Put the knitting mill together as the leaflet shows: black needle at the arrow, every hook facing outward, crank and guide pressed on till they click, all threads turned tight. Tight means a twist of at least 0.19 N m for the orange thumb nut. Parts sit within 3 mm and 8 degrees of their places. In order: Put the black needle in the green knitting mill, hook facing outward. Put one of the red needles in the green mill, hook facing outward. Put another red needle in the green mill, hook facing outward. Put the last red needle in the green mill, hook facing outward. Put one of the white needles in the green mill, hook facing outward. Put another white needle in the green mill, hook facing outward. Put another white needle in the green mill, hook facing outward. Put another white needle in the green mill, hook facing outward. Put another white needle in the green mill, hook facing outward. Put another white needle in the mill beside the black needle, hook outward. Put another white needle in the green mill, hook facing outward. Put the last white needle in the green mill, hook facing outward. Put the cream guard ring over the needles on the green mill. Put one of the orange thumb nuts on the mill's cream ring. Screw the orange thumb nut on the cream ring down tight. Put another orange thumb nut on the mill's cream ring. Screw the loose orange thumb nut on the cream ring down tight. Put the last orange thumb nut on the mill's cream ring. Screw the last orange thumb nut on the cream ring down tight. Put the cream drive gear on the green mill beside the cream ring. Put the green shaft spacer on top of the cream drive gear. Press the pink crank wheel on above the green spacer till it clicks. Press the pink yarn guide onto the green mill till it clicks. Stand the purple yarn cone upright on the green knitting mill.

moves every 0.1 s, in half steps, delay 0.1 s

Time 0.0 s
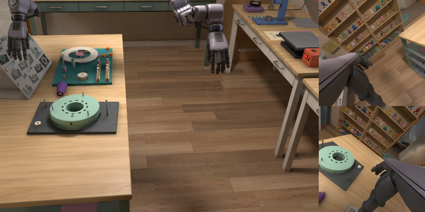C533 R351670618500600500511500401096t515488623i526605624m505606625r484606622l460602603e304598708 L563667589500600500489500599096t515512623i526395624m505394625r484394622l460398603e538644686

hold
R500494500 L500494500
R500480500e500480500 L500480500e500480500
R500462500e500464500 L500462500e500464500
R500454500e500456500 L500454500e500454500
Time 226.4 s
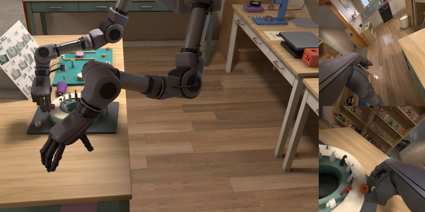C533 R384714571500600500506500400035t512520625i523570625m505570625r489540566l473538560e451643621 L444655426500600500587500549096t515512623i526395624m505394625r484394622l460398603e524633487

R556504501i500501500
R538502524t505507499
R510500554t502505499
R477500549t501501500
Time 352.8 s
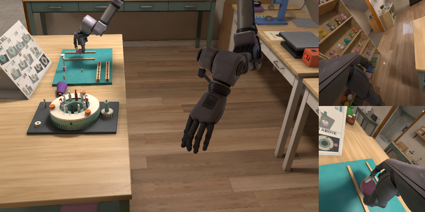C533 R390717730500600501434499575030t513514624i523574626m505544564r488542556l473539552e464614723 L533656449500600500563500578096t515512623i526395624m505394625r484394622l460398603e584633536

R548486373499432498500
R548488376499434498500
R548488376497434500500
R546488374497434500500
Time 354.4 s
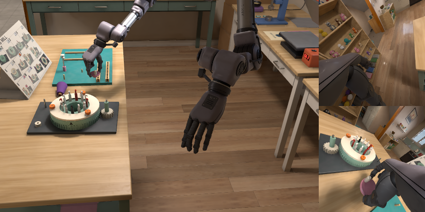C533 R425707638499600500433500425030t515514625i523574626m505545563r488543556l472540551e490629716 L533656449500600500563500578096t515512623i526395624m505394625r484394622l460398603e584633536

R538488400500446500500
R541486390500440500500
R544486384499438498500
R546486377500434497500
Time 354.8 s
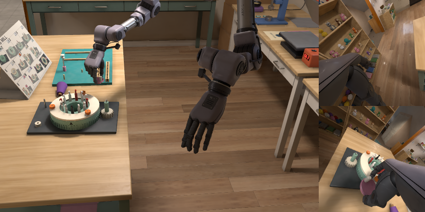C533 R433704617499600500467500405030t515514625i523574626m505545563r488543556l472540551e493640702 L533656449500600500563500578096t515512623i526395624m505394625r484394622l460398603e584633536

R546486374502434499500
R544486381500436500500
R539490394499442498500
R530500423500458497500
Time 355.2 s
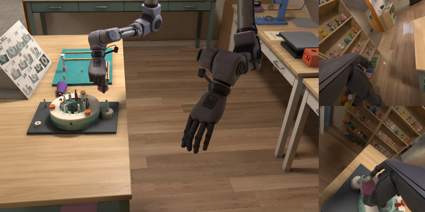C533 R442701592499600499513500401030t515514625i523574626m505545563r488543556l472540551e495650675 L533655449500600500563500578096t515512623i526395624m505394625r484394622l460398603e584633536

R516514458502478499500
R507520482502490499500
hold
hold
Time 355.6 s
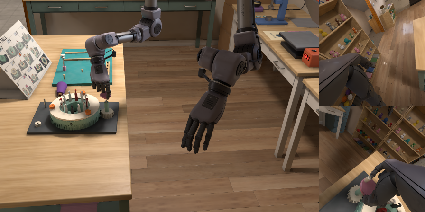C533 R445704584500600500529500404030t515514625i523574626m505545563r488543556l472540551e494651661 L533656449500600500563500578096t515512623i526395624m505394625r484394622l460398603e584633536

hold
hold
R500500500
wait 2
R500502500
R502506499503500500500
R503508498
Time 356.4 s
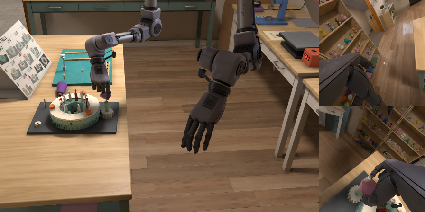C533 R445704584500600500528500404030t515514625i523574626m505545563r488543556l472540551e494651661 L533656449500600500563500578096t515512623i526395624m505394625r484394622l460398603e584633536

R503510498502500499500
R500512500
R498512501
R500510500
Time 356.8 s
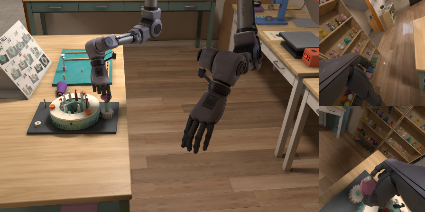C533 R446706583500600501528501404030t515514625i523574626m505545563r488543556l472540551e494651659 L533655449500600500563500578096t515512623i526395624m505394625r484394622l460398603e584633536

R500512500
R500508500
R500504500
hold
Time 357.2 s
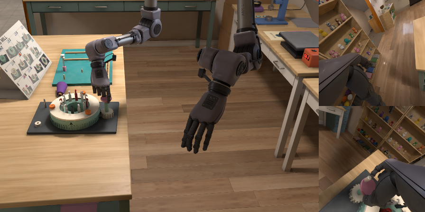C533 R446708583500600501528501404030t515514625i523574626m505545563r488543556l472540551e494651659 L533655449500600500563500578096t515512623i526395624m505394625r484394622l460398603e584633536

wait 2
Rt503532492i497468489
Rt504536490i497465486
Rt505537490i497464486
R500502500
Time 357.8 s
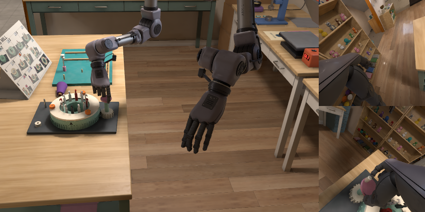C533 R446708583500600501528501404029t513515624i523574626m505545563r488543556l472540551e494651659 L533656449500600500563500578096t515512623i526395624m505394625r484394622l460398603e584633536

R500504500
R500506500t507537489
R498506501
R498508501
R500510500
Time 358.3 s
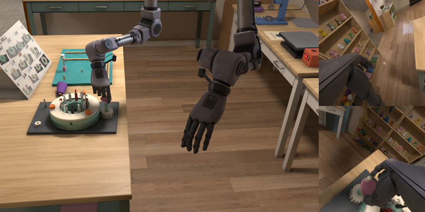C533 R446709583500600501528501404029t514515624i523574626m505545563r488543556l472540551e494651659 L533655449500600500563500578096t515512623i526395624m505394625r484394622l460398603e584633536

R500510500
R501512502
R501514502
R501516502
R501518502
R500518503t504537489
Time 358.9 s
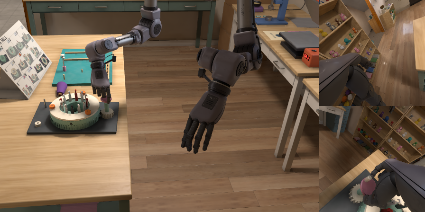C533 R446709583500600501528501404030t514514624i523573625m505545563r488543556l472540551e494651659 L533656449500600500563500578096t515512623i526395624m505394625r484394622l460398603e584633536

R500518503
R500520503
R500522503
R500522503
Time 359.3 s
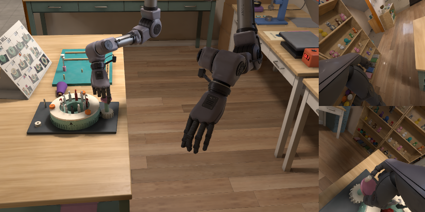C533 R446710583501600501528501404030t513514624i523573625m505545563r488543556l472540551e494651659 L533656449500600500563500578096t515512623i526395624m505394625r484394622l460398603e584633536

R500520503
hold
R499498498t507532491i498473489
hold
hold
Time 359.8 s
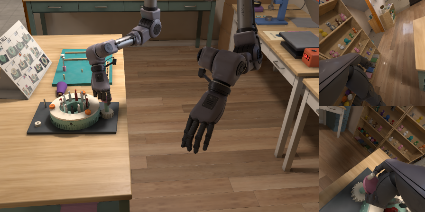C533 R446713584500600502528502404021t512520623i522566624m505545563r488543556l472540551e494651659 L533655449500600500563500578096t515512623i526395624m505394625r484394622l460398603e584633536

hold
R499496498
R499494498
R499492498
R500500500500500500500
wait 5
Rt505527493i498477491
R500498497t502511498i499490497
Rt500499500i500500501
hold
R500500500i500500499
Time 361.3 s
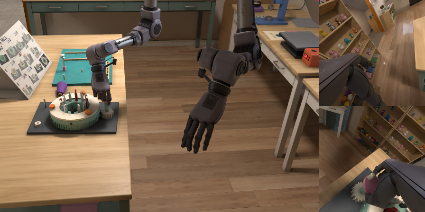C533 R446713583500600502528502404023t512518623i522567624m505545563r488543556l472540551e494651658 L533656450500600500563500578096t515512623i526395624m505394625r484394622l460398603e584633536

Rt501501500i500500499
Rt501500500i500501500
Rt501496500i500506501m500499502r500499502l500499502
Rt502492501i501513501m500499506r500499505l500499504
Rt503489501i502515501m500498507r500498507l500499504
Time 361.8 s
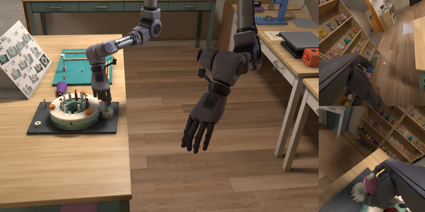C533 R446713583500600502528502404029t513515623i523572625m505544564r488542557l472540552e494651659 L533656449500600500563500578096t515512623i526395624m505394625r484394622l460398603e584633536

Rt502493501m500499507r500498506l500499504
Rm500500505r500499505l500499504
Ri500502500l500499503
Rm500501502r500500502l500499502
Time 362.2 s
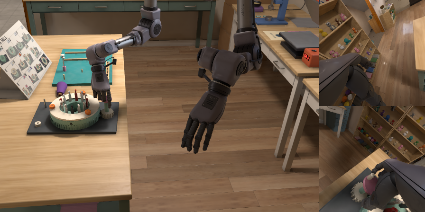C533 R446713583500600502528502404043t515506624i524585626m505543573r489540564l473538558e494651659 L533656449500600500563500578096t515512623i526395624m505394625r484394622l460398603e584633536

R500498500
R500484500
R500462500
R498434504
R491410512
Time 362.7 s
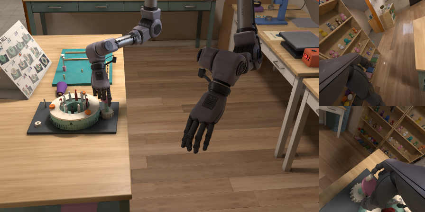C533 R446709583500600502528502404044t515506624i524586626m505544574r489540566l473538559e494651659 L533656449500600500563500578096t515512623i526395624m505394625r484394622l460398603e584633536

R469424543500502500500
R445454580500504500500i500499500
R431484605500504497500t500503500i499495500
R426496612499504498500t500507500i499492500
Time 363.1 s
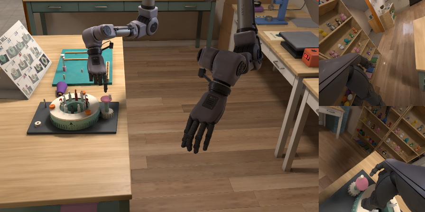C533 R440695592500600502527502404044t515506624i524586626m505544574r489540566l473538559e487650670 L533655449500600500563500578096t515512623i526395624m505394625r484394622l460398603e584633536

R425502610499504498500t500510500i499490500
R426506612500504500500t500509500i499490500
R425504610500504500500t500509500i499495500
R428504608500504500500t500503500
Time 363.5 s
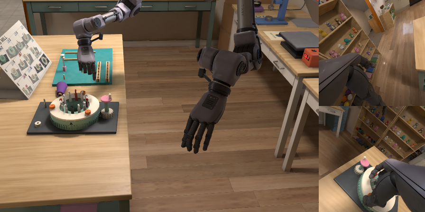C533 R425695615500600502524502403029t515515624i523575626m505544574r489540566l473538559e465635700 L533656449500600500563500578096t515512623i526395624m505394625r484394622l460398603e584633536

R426504609500506500500t500504499i499492498m500500499
R426504609500510500500t500499500i500499500m500500501
R428504608497520500500t500502500i500499500
R427502606497528500500t501506499i500496499m500499500
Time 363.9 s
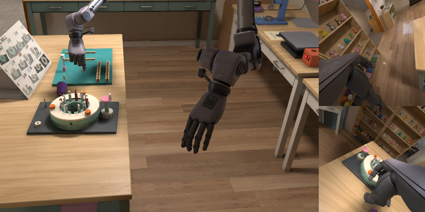C533 R409696637500600502520502402021t515520624i522569625m505544574r489540566l473538559e447609716 L533656449500600500563500578096t515512623i526395624m505394625r484394622l460398603e584633536

R430504604500532500500t502519496i499483495m500500497r500500498l500500498
R435504597500532500500t500501500i500501500m500500499r500500501l500500501
R435504600500534500500i501507502m500500501r500500501l500500501
R432502600500534500500t499491502
